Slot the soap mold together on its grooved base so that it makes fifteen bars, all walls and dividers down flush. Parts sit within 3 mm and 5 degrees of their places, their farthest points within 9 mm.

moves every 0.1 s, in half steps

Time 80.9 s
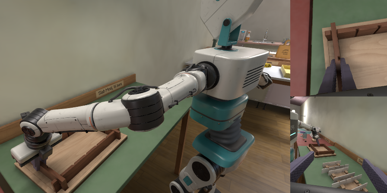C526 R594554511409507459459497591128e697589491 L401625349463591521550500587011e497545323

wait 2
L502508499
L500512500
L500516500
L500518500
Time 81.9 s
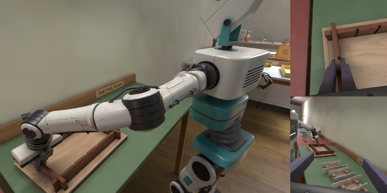C526 R594554511409507459459497591128e697589491 L401625349462590522550500587011e498545322

L500504500
hold
L500502500
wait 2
L500502500499500498513
L500500500
hold
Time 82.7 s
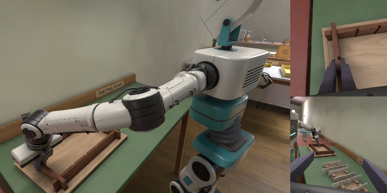C526 R594553511409507459459497591128e697589491 L401625349462590522550500587011e498545322

hold
hold
hold
hold
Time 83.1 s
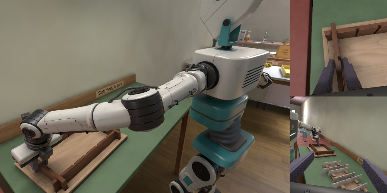C526 R594553511409507459459497591128e697589491 L401625349463590522550500587024e498545323

hold
L500492500
L500482500
L502464499
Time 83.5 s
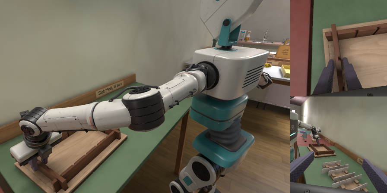C526 R594553511409507459459497591128e697589491 L401622349463590521550500587024e498544322

L501448502
L502446506
L508456514e510496494
L519474538e510500492
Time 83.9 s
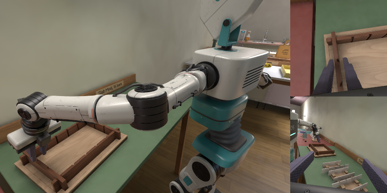C526 R594554511409507459459497591128e697589491 L403612351463590521550500587024e500543321

L530490563500500500495
L541498587
L552502602500502500500
L556502609
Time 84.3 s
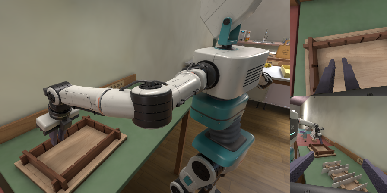C526 R594554511409507459459497591128e697589491 L412611371462590521550501586019e502540320

L557502611e488498509
L556502609e483508511
L558502608
L558500608
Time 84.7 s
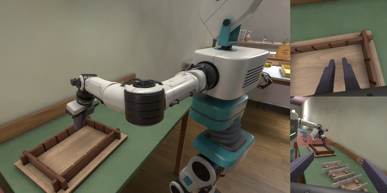C526 R594553511409507459459497591128e697589491 L425612395462590521551501586019e498541322

L560502607
L562502607
L563502604
L565502603501502497500
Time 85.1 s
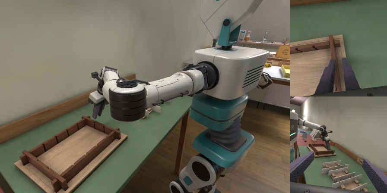C526 R594553511409507459459497591128e697589491 L439612418463590522551500586019e488544331

L567502602
L568500600
L570500599500500500500
L570502599e448534603
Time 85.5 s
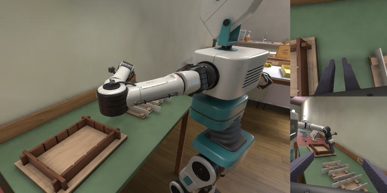C526 R594553511409507459459497591128e697589491 L454612440463590522551500586019e476552348

L572502598e456530610
L575500597e464528616
L577502594500502500500e475526620
L577502594e486522626
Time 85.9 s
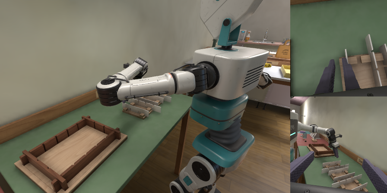C526 R594554511409507459459497591128e697589491 L470612461463590522552500586019e468558374

L578500594
L582500592
L582500592
L584502591
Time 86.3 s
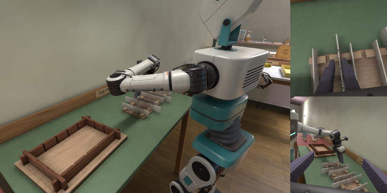C526 R594554511409507459459497591128e697589491 L488612482463590522551500586019e470562402

L586502591
L586500591e549490612
L585500589e552470602
L578500581502502499500
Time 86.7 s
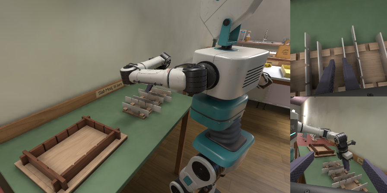C526 R594554511409507459459497591128e697589491 L506613501463590522552500586019e481560428

L565500566
L546500544
L526500526
L511500511
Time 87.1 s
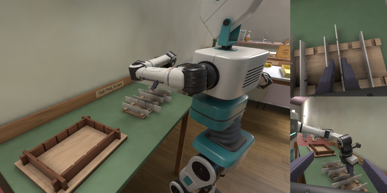C526 R594554511409507459459497591128e697589491 L515613510464590522552500585019e490559439

L503502503
hold
hold
hold
L498504501
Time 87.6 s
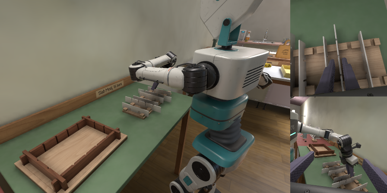C526 R594554511409507459459497591128e697589491 L515613510464590522552500585019e490559439

L498512501
L500530500
L500544500
L500548500
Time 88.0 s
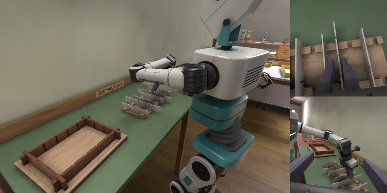C526 R594554511409507459459497591128e697589491 L515619510464590522552500585019e490562439

L500546500
L500532500
L500518500500502500481
L500508500
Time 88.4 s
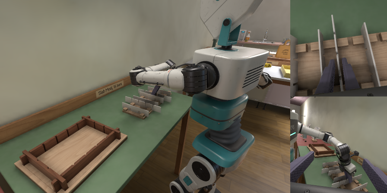C526 R594554511409507459459497591128e697589491 L515626510464590523553500585019e491566438

hold
hold
L500500500
hold
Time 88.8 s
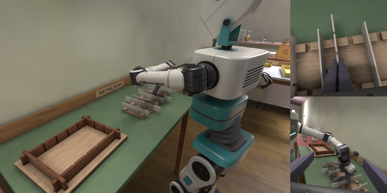C526 R594554511409507459459497591128e697589491 L515627510464590523553500585003e491566438

hold
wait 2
L500494500
L500482500
L500464500
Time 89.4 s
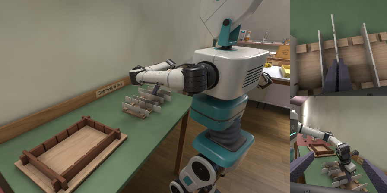C526 R594554511409507459459497591128e697589491 L515624510464591523553500585003e490565438

L500450500
L500442500
L499444496
L492460486500496500500
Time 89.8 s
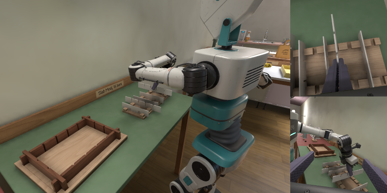C526 R594554511409507459459497591128e697589491 L515612509464590523553500585003e490560439

L480476471502494499500e473474476
L465490445506490498500e455472453
L450496423507486497500e440488425
L439500408507482495500
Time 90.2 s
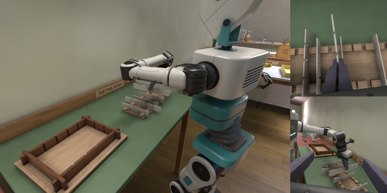C526 R594554511409507459459497591128e697589491 L506610496464590524545494589003e481556428

L436502399507480495500
L432500396506480498500
L432500394506478498500
L432502394506474498500
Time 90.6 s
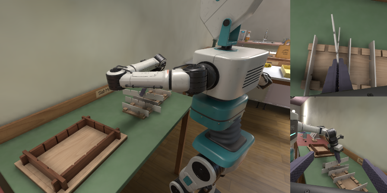C526 R594553511409507459459497591128e697589491 L492610473462589524530488594003e470557404

L432502394504474499500
L432500394502472499500e490486379
L432500394502470499500
L432500394502468499500
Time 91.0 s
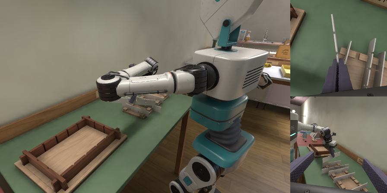C526 R594554511409507459458497591128e697589491 L477610450459589518510485598003e467555376

L431500392500464500500
L433500391498462501500
L433500393496462500500
L433500391496460500500
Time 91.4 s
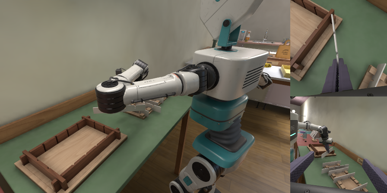C526 R594553511409507459459497591128e697589491 L462610426456590505481486597003e474552353

L435500390496456500500
L435500390493454499500
L436500390492452497500
L438500389492452497500
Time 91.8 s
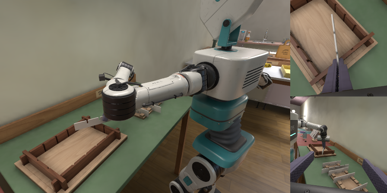C526 R594554511409507459459497591128e697589491 L448610402460590485448491585003e482549338

L438500389492450497500
L439500391491450495500
L443500396491452495500
L452500413494458496500
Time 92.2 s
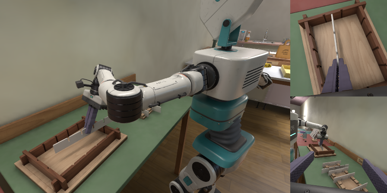C526 R594554511409507459459497591128e697589491 L435610379473591468421498561003e486547333

L466502436495468498500
L479508463497482499500
L490514485497492499500
L498512494
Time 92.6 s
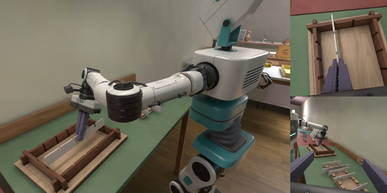C526 R594554511409507459459497591128e697589491 L431612371479590463413500550003e486547333

L500506500
hold
hold
L498506501
L498512501
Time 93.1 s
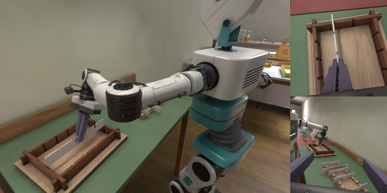C526 R594554511409507459459497591128e697589491 L431613371479590463414500550003e486547334

L500514500
L500514500
L500518500
L500520500
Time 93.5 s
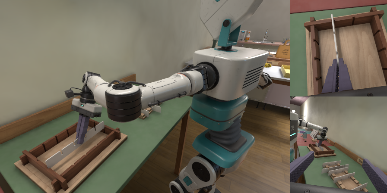C526 R594554511409507459459497591128e697589491 L431617371479590463414500550003e485547334

L500520500
L500518500
L500520500
L500520500
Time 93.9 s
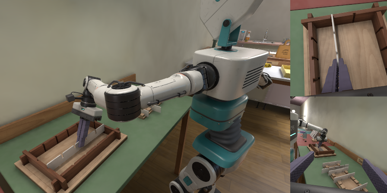C526 R594554511409507459459497591128e697589491 L431621371479590463414500550003e485547334

L500518500
L500514500503500501500
L500510500
L500508500500500500500
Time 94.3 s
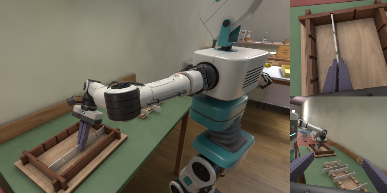C526 R594553511409507459459497591128e697589491 L430624371478590463414499550003e485547334

hold
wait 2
L500504500500500500513
L500502500
hold
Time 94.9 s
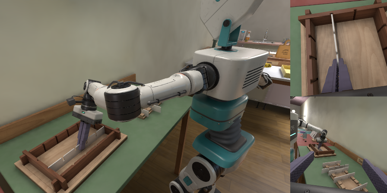C526 R594554511409507459459497591128e697589491 L430624371478590463413500550003e485547335

hold
hold
hold
hold
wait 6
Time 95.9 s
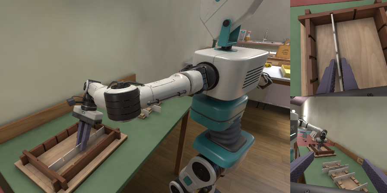C526 R594553511409507459459497591128e697589491 L430625371478590463413500550016e485547335

L500492500
L500482500
L500464500
L503452501
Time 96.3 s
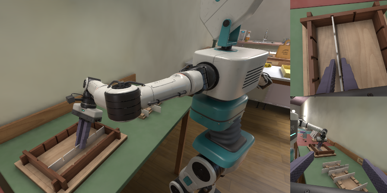C526 R594554511409507459459497591128e697589491 L430620371478590463414500550016e485547334

L503450507500502500500
L506458515500506500500
L516476539500516500500
L527492567500528500503
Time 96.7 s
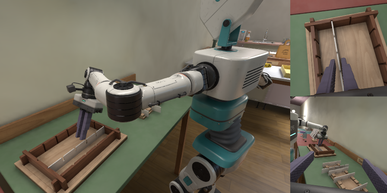C526 R594553511409507459459497591128e697589491 L432612376476591465417499555016e485546334

L538500590499538498500
L547502606499544498500
L552502613500546500500
L554502612500546500500e463514553
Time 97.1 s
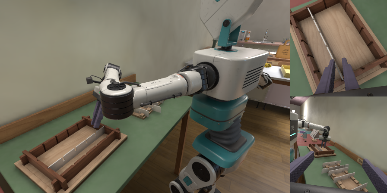C526 R594554511409507459459497591128e697589491 L442612398466590474438500579019e479550342

L555502611502548499500e465512559
L558502613502548499500e467514563
L561502609499548498500e468518575
L563502608499548498500e470514577
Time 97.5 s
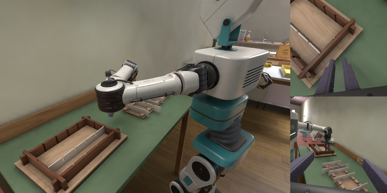C526 R594554511409507459459497591128e697589491 L455612422459590487470500596019e472553356

L567504607502548499500
L568502606502546499500
L572502605501548497500
L574502604501548497500
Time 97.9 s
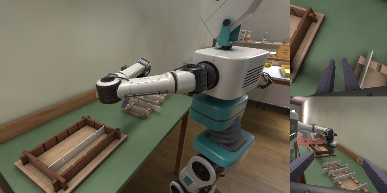C526 R594554511409507459459497591128e697589491 L470613446458591503506500600019e468557376

L577502601502548499500
L578502598502546499500
L572502589500542500500e508504585
L564500578500538500500e509498570
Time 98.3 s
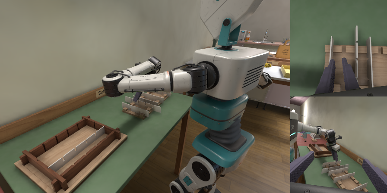C526 R594553511409507459459497591128e697589491 L487613467461591516540500592019e468559396

L546500555501528497500
L526500533501516497500
L512500513
hold
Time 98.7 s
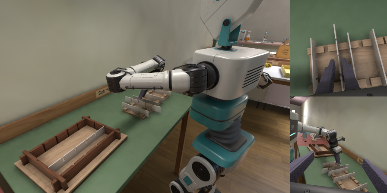C526 R594553511409507459459497591128e697589491 L494613475465591522552500585019e470559403

L500502500
hold
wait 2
L500504500
L500512500
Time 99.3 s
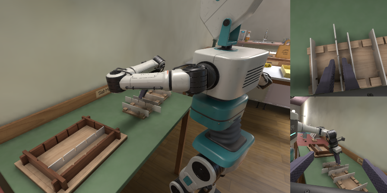C526 R594554511409507459459497591128e697589491 L494613475465591522552500585019e470559403

L500528500
L499544498
L499550498
L500546500
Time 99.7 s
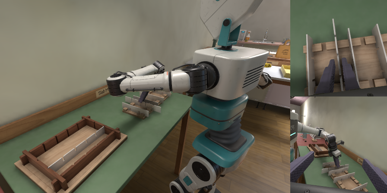C526 R594554511409507459459497591128e697589491 L493622475465591522552500585019e470563402

L501532502
L503516501500502500481
L502508499
hold
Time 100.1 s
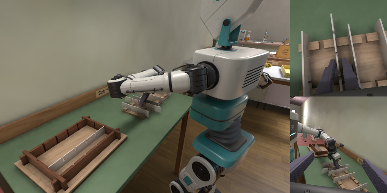C526 R594554511409507459459497591128e697589491 L494627475465591522553500585010e470566402

hold
hold
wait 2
L500492500
L500482500
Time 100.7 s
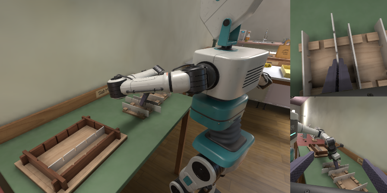C526 R594554511409507459459497591128e697589491 L494626475465591522553500585003e470566402

L500466500
L500450500
L500442500
L497446497500498500500
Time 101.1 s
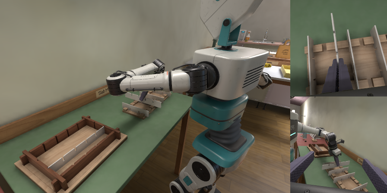C526 R594554511409507459459497591128e697589491 L494616475465591522553500585003e470561402

L488460487500492500500
L476476473500486500500e494482479
L456490449500476500500e490486452
L438498426498466501500e487490430
